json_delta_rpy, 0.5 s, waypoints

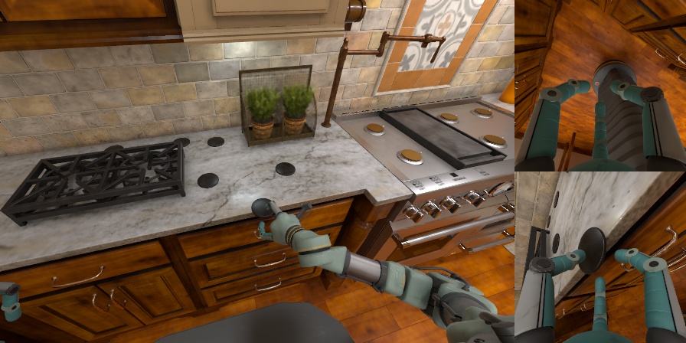R 515 -168 1, 85 18 -50, -49 -10 -87, 51, tips 0 -33 147, 29 17 147, -29 17 146. L 299 382 149, 1 0 -100, 87 -50 1, 35, tips 0 26 147, 22 -13 146, -22 -13 146. Base. Head -14 41. Camera 105 -20 585, 73 -19 -66, -25 -97 0

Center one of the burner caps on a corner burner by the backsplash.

{"right": {"position": {"x": 17.6, "y": 4.1, "z": -0.4}, "grip": 0.23, "thumb": {"thumb_x": 0.0, "thumb_y": 9.5, "thumb_z": 0.0}, "index": {"index_x": -9.1, "index_y": -5.4, "index_z": 0.0}, "middle": {"middle_x": 7.3, "middle_y": -4.7, "middle_z": 0.0}}, "left": {"position": {"x": 0.6, "y": 0.2, "z": -0.3}, "rotation": {"roll": 0.0, "pitch": 0.1, "yaw": 0.0}, "thumb": {"thumb_x": 0.0, "thumb_y": 0.6, "thumb_z": -0.6}, "index": {"index_x": 0.6, "index_y": 0.0, "index_z": 0.1}, "middle": {"middle_x": -0.4, "middle_y": -0.1, "middle_z": 0.1}}}
